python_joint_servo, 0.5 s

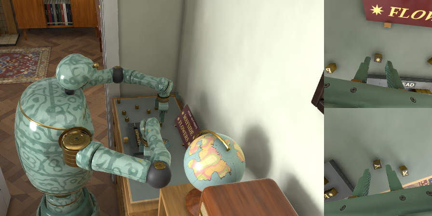R joints 98 42 -94 126 -128 104 69, 397 -148 903, 0 0 -100, -31 -95 0, 35. L joints 89 28 -77 82 119 -118 -103, 567 151 909, -1 0 -100, -26 -97 0, 35. Torso joints 269. Base. Camera 58 -1117 1941, 30 76 -58, 94 -33 5
right.servo_j([1.704, 0.739, -1.645, 2.191, -2.235, 1.817, 1.205])
right.gripper.move(0.035)
left.servo_j([1.547, 0.481, -1.345, 1.425, 2.070, -2.057, -1.794])
left.gripper.move(0.035)
torso.move(0.269)
base.move(0.000, 0.000, 0.000)

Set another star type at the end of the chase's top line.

left.servo_j([1.487, 0.476, -1.333, 1.416, 1.990, -2.006, -1.842])
base.move(0.000, 0.000, -0.001)
